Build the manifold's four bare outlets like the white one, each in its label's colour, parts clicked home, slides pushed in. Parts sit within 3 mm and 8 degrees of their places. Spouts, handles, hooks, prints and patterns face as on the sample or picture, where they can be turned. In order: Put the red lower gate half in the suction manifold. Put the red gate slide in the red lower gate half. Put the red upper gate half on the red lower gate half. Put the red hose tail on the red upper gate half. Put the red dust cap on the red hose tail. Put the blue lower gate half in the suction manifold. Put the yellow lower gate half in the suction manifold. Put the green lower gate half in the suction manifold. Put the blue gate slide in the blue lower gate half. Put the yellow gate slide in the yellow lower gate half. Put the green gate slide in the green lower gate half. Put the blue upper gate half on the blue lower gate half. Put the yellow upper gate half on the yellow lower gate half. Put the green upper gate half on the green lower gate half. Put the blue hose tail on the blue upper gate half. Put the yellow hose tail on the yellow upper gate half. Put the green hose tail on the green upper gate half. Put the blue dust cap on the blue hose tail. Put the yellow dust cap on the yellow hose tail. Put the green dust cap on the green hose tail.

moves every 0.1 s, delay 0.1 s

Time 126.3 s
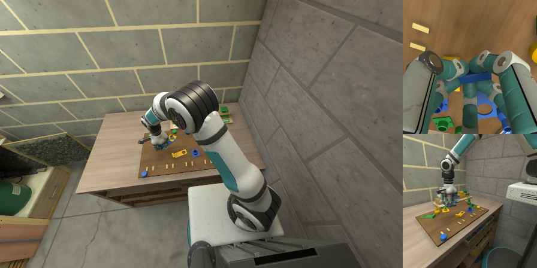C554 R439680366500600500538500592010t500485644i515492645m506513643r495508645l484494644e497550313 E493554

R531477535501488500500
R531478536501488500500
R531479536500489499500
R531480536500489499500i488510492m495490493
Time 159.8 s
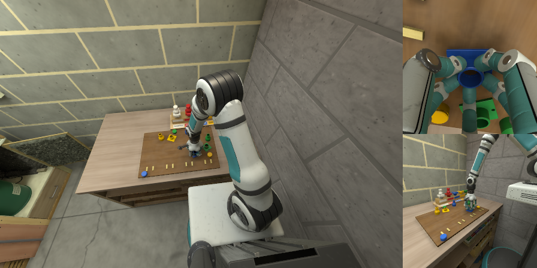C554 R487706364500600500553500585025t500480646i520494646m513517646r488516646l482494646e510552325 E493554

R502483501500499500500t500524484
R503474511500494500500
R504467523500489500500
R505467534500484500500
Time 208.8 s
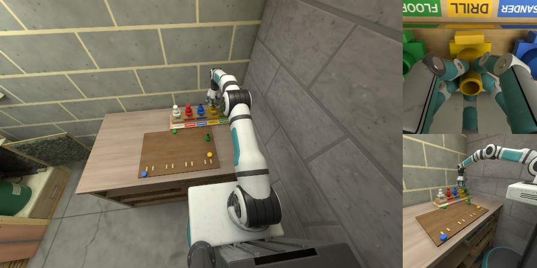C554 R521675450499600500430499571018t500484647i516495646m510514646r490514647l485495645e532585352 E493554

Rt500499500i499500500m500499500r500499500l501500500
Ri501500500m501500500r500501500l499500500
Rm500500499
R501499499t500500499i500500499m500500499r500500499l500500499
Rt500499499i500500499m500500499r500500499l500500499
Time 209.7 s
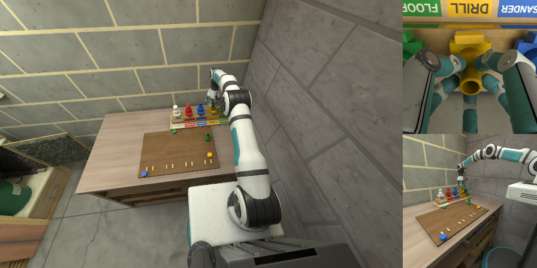C554 R521675450499600500430499571033t500475646i523492646m515520646r486520646l477493645e532585352 E493554

Ri501500500l500500501
hold
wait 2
R501494499
R501487499
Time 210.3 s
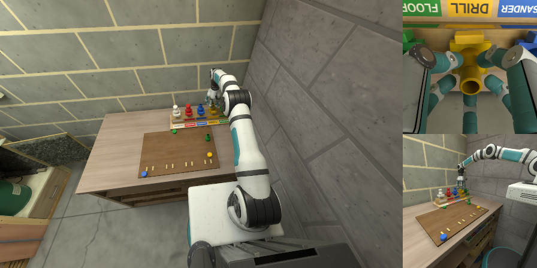C554 R521675450499600499430499571037t500474646i525492646m516522646r485522646l476492647e532585352 E493554

R500478494
R498471485
R496477474500499500500
R494494463500498500500
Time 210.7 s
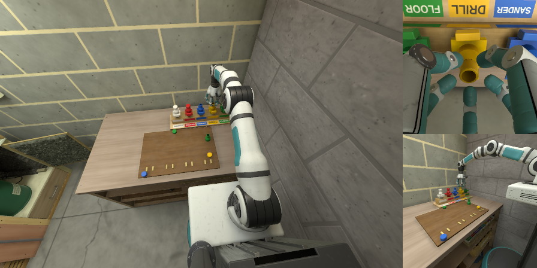C554 R520665446499600500430499571037t500474646i525492646m516522646r485522646l476492647e531573347 E493554

R493509456500498500500
R492516453500498500500
R492520451500498499500
R493523451499498499500
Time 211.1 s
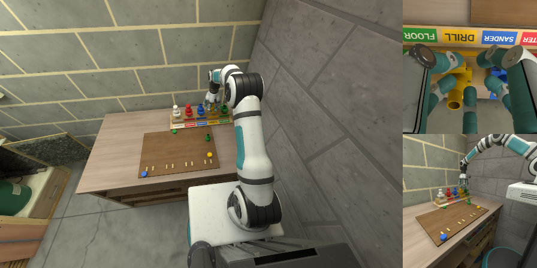C554 R516670427499600501427499569037t500474646i525492646m516522646r485522646l476492647e530557337 E493554

R493525452499498500500
R493526454500498500500
R492525456500498500500
R494523461
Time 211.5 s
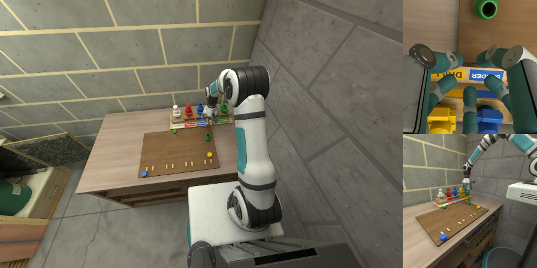C554 R513681407500600501425500566037t500474646i525492646m516522646r485521646l476492647e528551330 E493554

R496520468500499500500
R497515478
R499508488
R501503495
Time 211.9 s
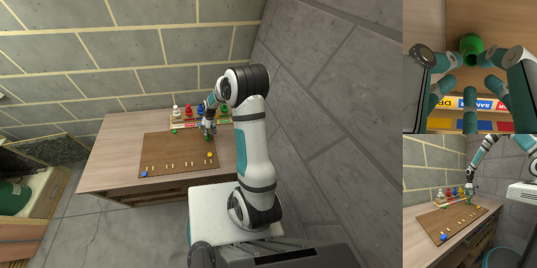C554 R510689395500600501424500566037t500474646i525492646m516522646r485521646l476492647e526550329 E493554

R501500498
hold
hold
R501505500
R501511501
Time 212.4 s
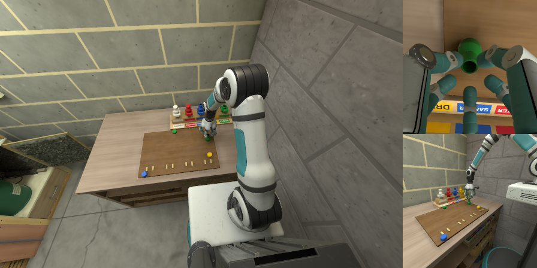C554 R510690394500600501424500566037t500474646i525492646m516522646r485521646l476492647e526551330 E493554

R501516500
R501518499
R501516499500499500500
R501512499
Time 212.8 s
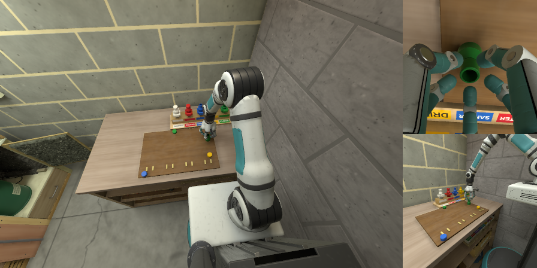C554 R510698394500600500424500565037t500474646i525492646m516522646r485521646l476492647e525555334 E493554

R501507499
hold
hold
hold
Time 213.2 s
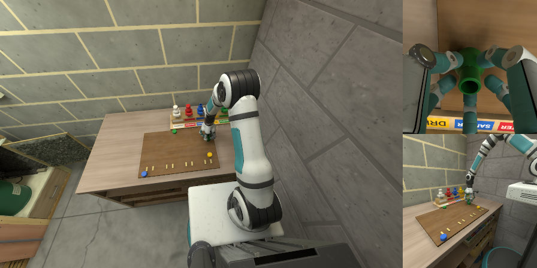C554 R510701394500600500424500565037t500474646i525492646m516522646r485521646l476492647e525556335 E493554

Rt500503500i498501500m499498500r502497500l503501500
Rt500504500i496501500m498497500r503496500l505501500
Rt500504500
Rt500504500i496501500m497497500r503496500l505502500
Rt500504500i496501500m497497500r503496500l505502500
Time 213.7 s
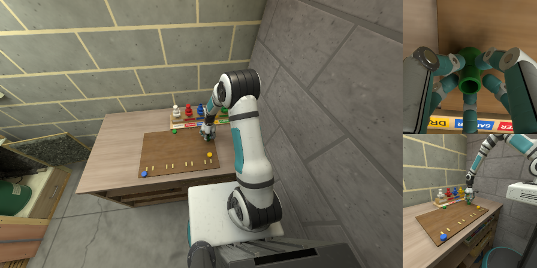C554 R510701395500600500424500565029t500478646i522493646m514519646r488518647l480493647e525556335 E493554

Rt500504500i496501500m497497500r503496500l505502500
Rt500504500i496502500m498496500r503496500l505502500
Rt500504500i501500500m498496500r500499499l501500499
Rt500504498i494502497m496495497r504494496l508502496
Rt500511493i482506490m490486490r511484489l518506489
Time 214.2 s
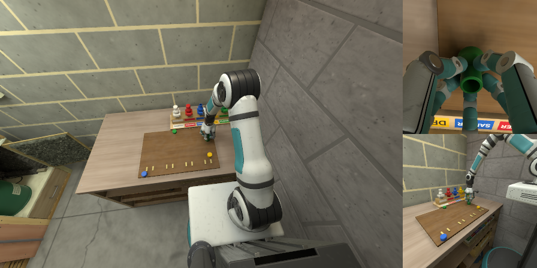C554 R510700395500600500424500565022t500482647i520493647m512516647r489515647l483495647e525556335 E493554

Rt500518488i473509482m484478482r516477482l527509481
Rt500519487i472509480m484477480r517477480l528509479
R501495499t500518488m484477481r517478481l527509480
R501487499t500518489i473510481r517479482l526509481
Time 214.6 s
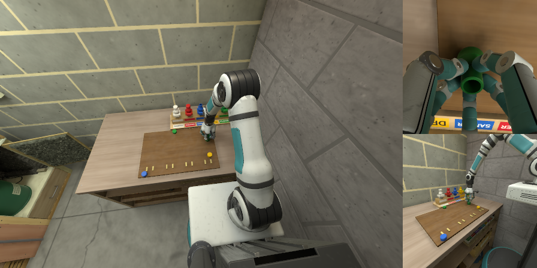C554 R510700394500600500424500565018t500484645i518493646m510516646r490512645l486495646e525556334 E493554

R503477503m485477482
R506466508500501500500l526508481
R511460517
R517461526500501500500
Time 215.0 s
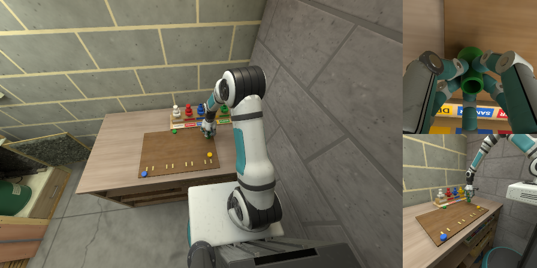C554 R512689397500600501424500565018t500484645i518493646m510516646r490512645l486496646e528550330 E493554

R521467534499502500500
R523472539
R524476540500502500500
R526479541m486476481r517480482
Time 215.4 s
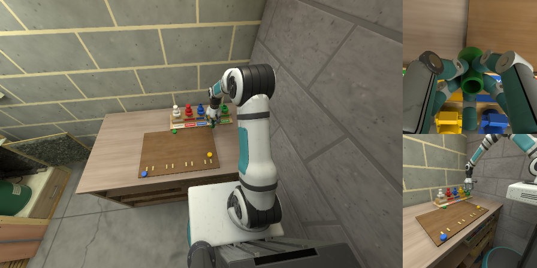C554 R521675413500600500426500567018t500484645i518493646m510516646r490512645l486495646e532552333 E493554

R526482543501502500500
R526485543500502500500
R526488544500502500500
R527490545501502500500
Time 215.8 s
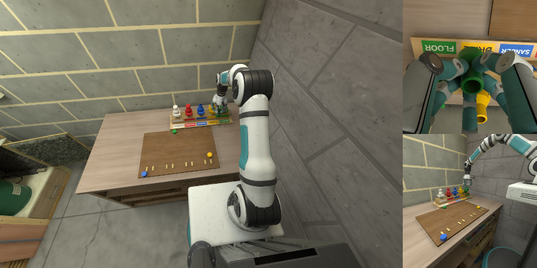C554 R532668432500600499428501569018t500484645i518493646m510515646r491513645l486495646e537563342 E493554

R525493542501502500500
R523497537501502500500
R517502528
R511505517
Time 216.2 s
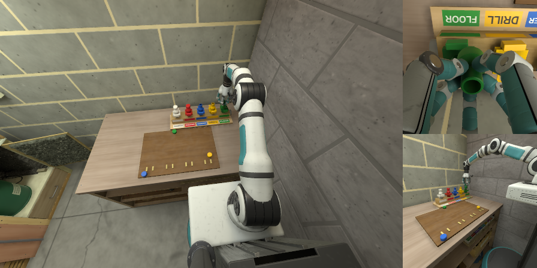C554 R542666450500600499430500571018t500484645i518493646m510515646r491513645l486495646e542582351 E493554

R505504508i473511480m486476481r518480483l526508482
hold
hold
hold
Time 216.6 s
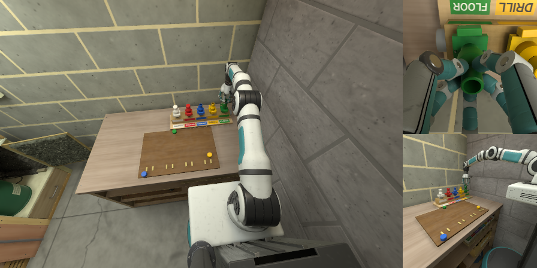C554 R544668453500600500430500571018t500484645i518493646m511515646r491513646l486495646e542586353 E493554

hold
R501500500
R502501500500500501500
R502502500
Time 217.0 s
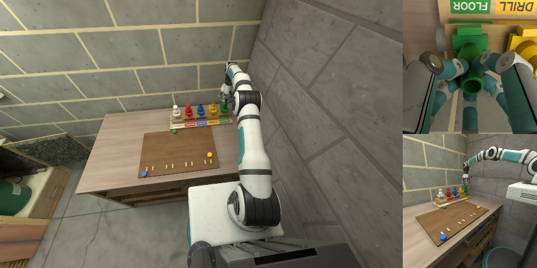C554 R544668454499600500430500571018t500484645i518493646m511515646r491513646l486495646e542587353 E493554

R502503499500500501500
R501507499
R501511499t500517489i473512480m486475480r517480482l525507482
R501512499
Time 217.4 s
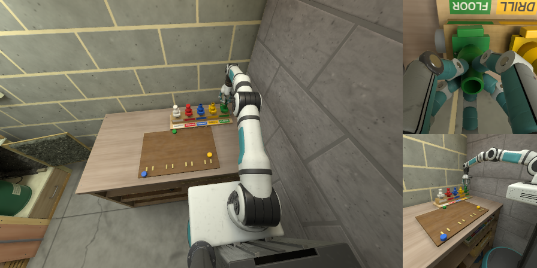C554 R545672454499600500430499571018t500484645i518493646m511515646r491513646l486495646e543589354 E493554

R501510498
R501509498
hold
hold
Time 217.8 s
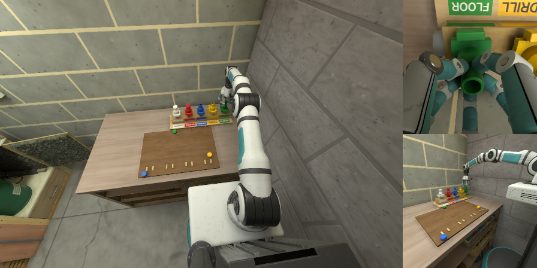C554 R545674454498600500430499571018t500484645i518493646m511515646r491513645l486495646e543591355 E493554

hold
R501507499
R501512498r517481483l524507483
R501517498
R501520498t500518489i473510482m484478482r516478481l526509481
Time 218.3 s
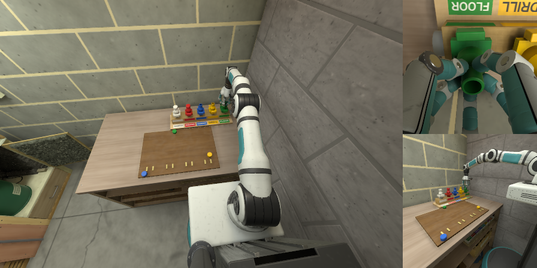C554 R545675455498600501430498571018t500484645i518493645m511515645r491513645l486495645e543591356 E493554

R501522498
R501520498
R501521498
hold
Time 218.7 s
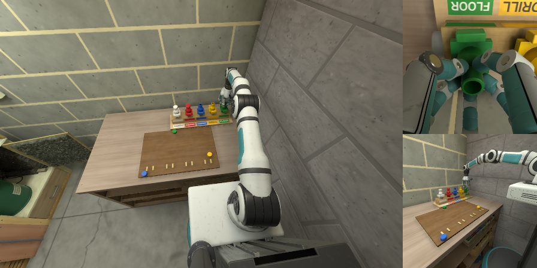C554 R545676456498600501430498571018t500484645i519493645m511515645r491513645l486495645e543592357 E493554

R500514499
R500508499
R500502498
R501499498
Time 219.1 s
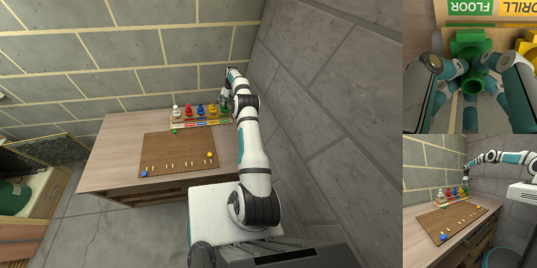C554 R545675455498600500430499571018t500484645i518493645m511515645r491513645l486496645e543592355 E493554

R501498498
hold
hold
Rt500514492i479508487m488482487r512483486l520506486
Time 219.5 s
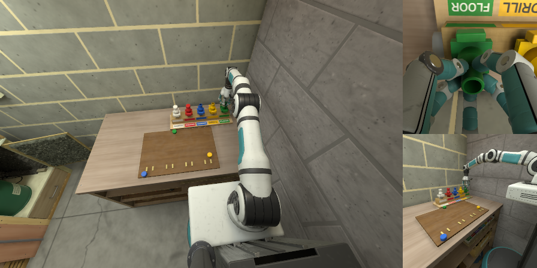C554 R545675454498600500430499571018t500484645i518493645m511515645r491513645l486496645e543591354 E493554

Rt500505497i492503496m496494496r504494496l507502496
R500498499t500499500i500500501m500500501r500501500l499500500
Ri501500500m500501500
Rr500500499
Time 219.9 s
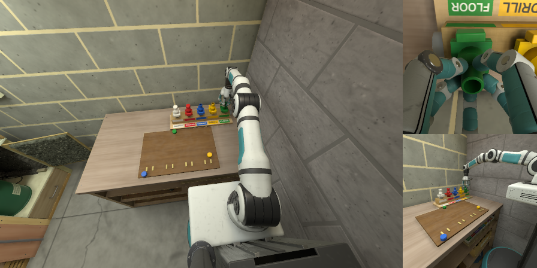C554 R545675454499600500430499571022t500481646i520492646m512517646r490515646l484495646e543591354 E493554

Rt500500499i500500499m500500499r500500499l500500499
Rt500498499i502499499m501502499r499502499l498499499
Rt500492500i507498500m504506500r495507500l491497500
Rt500489501i511497500m506507500r493509501l488496500
Rt500492501i507499501m504505501l490497501
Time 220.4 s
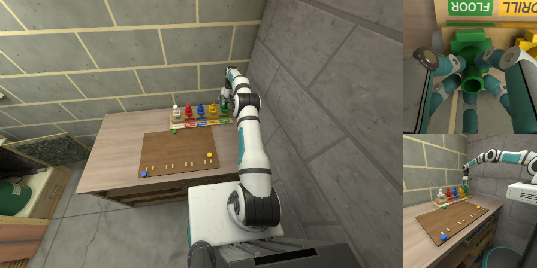C554 R545675454499600500430499571035t500474645i526491646m515522646r486520645l478493645e543591354 E493554

Rt500496501i503500501
Ri499501501
hold
hold
R501498498
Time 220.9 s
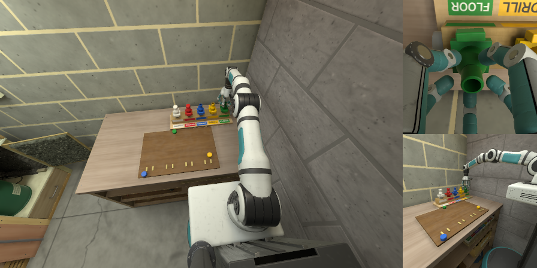C554 R545675454499600500430499571043t500470646i528491647m517524646r483524646l472491646e543591354 E493554

R501491498
R500483498
R493475492
R485473484
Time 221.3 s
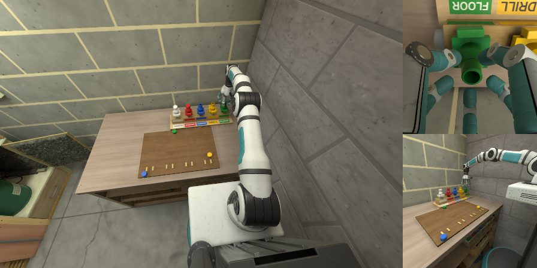C554 R543669453499600500430499571043t500470646i528491647m517524647r483524646l472491646e542585352 E493554

R474480474
R465492466500499500500
R462499463
R462502463
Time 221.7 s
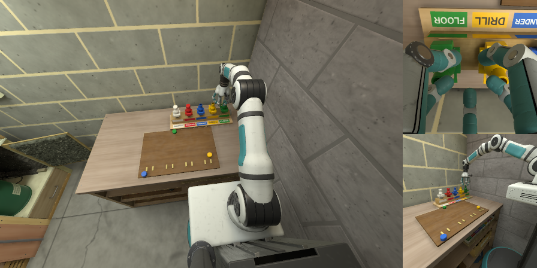C554 R530664440499600500429499571043t500470646i528491647m517524647r483524646l472491646e536566344 E493554

R462503463499499500500
R462504463
R462505464
R463505464500499500500
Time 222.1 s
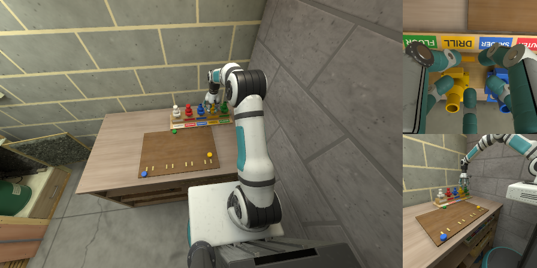C554 R512666424499600500429499570043t500470646i528491647m517524647r483524646l472491646e529556335 E493554

R463506463
R463506463
R463507464
R463507464
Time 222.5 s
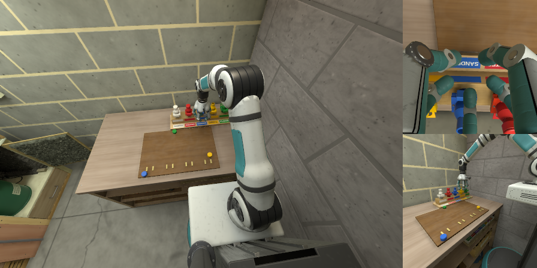C554 R495670408500600500428500570043t500470646i528491647m517524647r483524646l472491646e522550328 E493554

R463507464500499500500
R463507464
R463508464499499501500
R463508464499499501500
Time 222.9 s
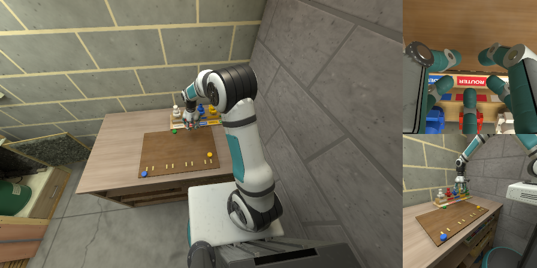C554 R478673393500600500427500569043t500470646i528491647m517524647r483524646l472491646e514547321 E493554

R463509464
R463509464500499500500
R464509464
R464509464
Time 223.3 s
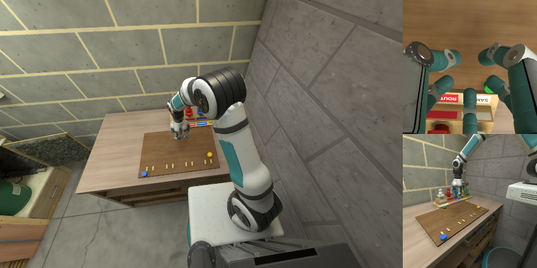C554 R461678377500600500426500568043t500470646i528491647m517524647r483524646l472491646e506547316 E493554

R463509464500499501500
R463509464
R464510464
R464510464
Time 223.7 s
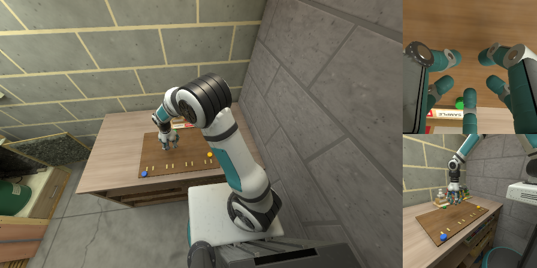C554 R445682361500600500426500567043t500470646i528491647m517524647r483524646l472491646e497548311 E493554

R463510465500499500500
R463511465
R464512464
R464512464500499501500
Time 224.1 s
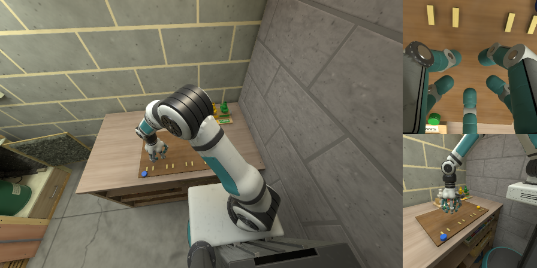C554 R428688346501600500425500567043t500470646i528491647m517524647r483524646l472491646e488553305 E493554

R464512465
R465512466
R469513469499499500500
R474512474
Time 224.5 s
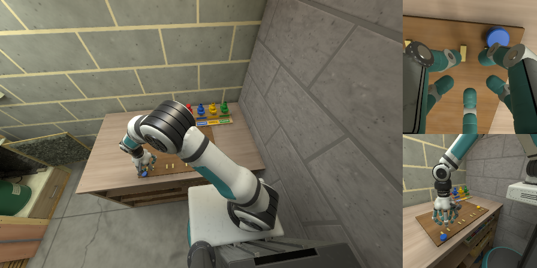C554 R412694332501600500424500565043t500470646i528491647m517524647r483524646l472491646e478559300 E493554

R483510482
R491507490
R497503496500500501500
R499500499
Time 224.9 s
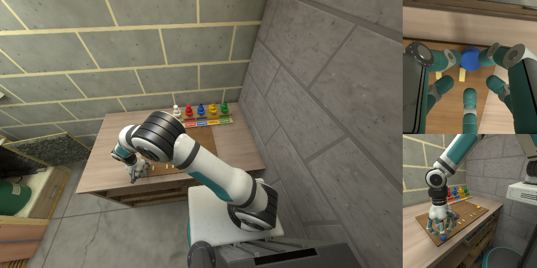C554 R407698326501600500424500565043t500470646i528491647m517524647r483524646l472491646e474563298 E493554

R501499499
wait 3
R501499500
R501499501
hold
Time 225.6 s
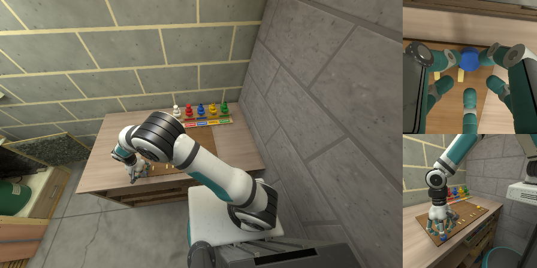C554 R407698327500600500424500565043t500470646i528491647m517524647r483524646l472491646e474563298 E493554

hold
hold
R502510500
R502521500
R502524500
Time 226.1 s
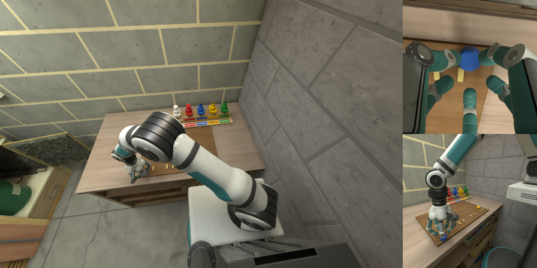C554 R407701327500600500424500565043t500470646i528491647m517524647r483524646l472491646e472566299 E493554

R501519499
R501510499
hold
R501499500
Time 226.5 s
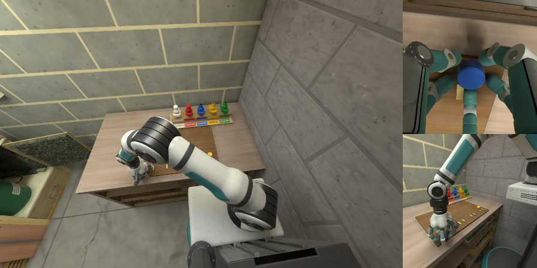C554 R407708327500600500424500565043t500470646i528491647m517524647r483524646l472491646e470570300 E493554

hold
Rt500501500i497501499m499499500r501499500l501500500
Rt500505500i494502499m497496500r503496500l504501500
hold
Rt500505500i496501500m497496500r503496500l504501500
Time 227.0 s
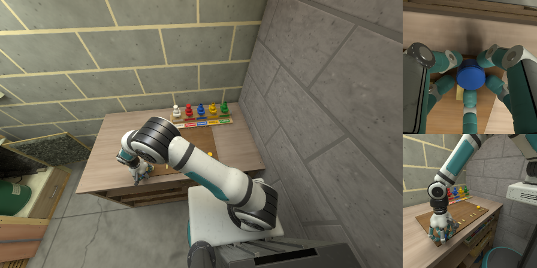C554 R407708327500600500424500565036t500474646i524492646m515521647r485521647l475492646e470570300 E493554

Rt500505500i496501500m497496500r503496500l504501500
Rt500504500i496501500m497496500r503496500l504501500
Rt500499500i501500500m500499500r500500499l504501500
R501499499t500509495i488504493m492489493r508489493l512504494
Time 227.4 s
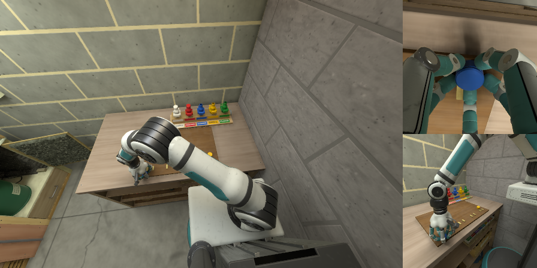C554 R407708327500600500424500565031t500477647i522493647m514519647r486520647l477492647e470570300 E493554

Rt500519489i475508484m484478484r516478484l524508485
Rt500526483i466511475m479471474r521471475l533511475
R501497499t500524485i468510477m480472476r520472477l531511477
R501491499r521473477
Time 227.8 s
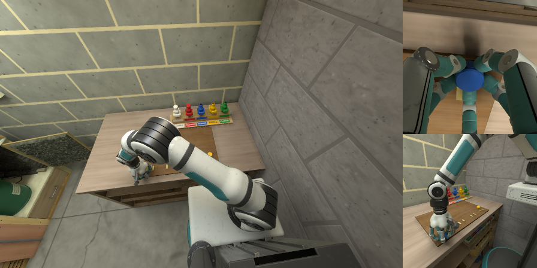C554 R407708327500600500424500565027t500479645i520495645m511518645r486517645l479492645e470570300 E493554

R502483502i469508478m482472477l531512477
R510475512m483472477
R520471523500501500500
R527473533
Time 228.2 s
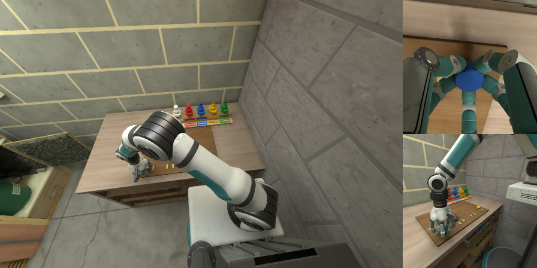C554 R411698332500600500425500566026t500479645i520495645m511518645r486517646l479492645e476563301 E493554

R530476539500501500500
R532479541
R532481541500501499500i469507478m483471477r522474477l531513477
R532482541501502499500
